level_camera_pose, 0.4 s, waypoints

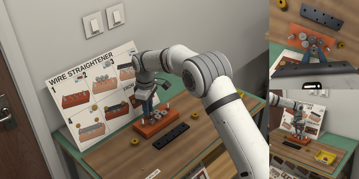R -20 746 913, 0 100 0, -42 0 -91, 27. Camera 825, -6 57 82, 100 10 0
R495686478500600500458500409027

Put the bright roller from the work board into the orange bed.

R495689478500600500458501409017
